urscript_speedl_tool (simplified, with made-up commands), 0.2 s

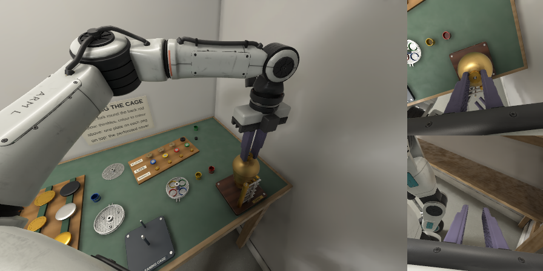R 212 659 19, -78 46 44, 49 0 87, 30. L 139 328 303, 0 100 0, 95 0 31, 24. Base. Camera 1361, 0 64 77, 100 0 0

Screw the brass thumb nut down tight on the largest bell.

right: speedl(in_tool([0.000, 0.000, 0.000, 0.00, 0.00, 0.00]), a=5)
right: rq_move(195)
left: speedl(in_tool([0.002, -0.001, 0.000, 0.00, -0.01, 2.08]), a=5)
left: rq_move(255)
set_base([0.000, 0.000, 0.00])
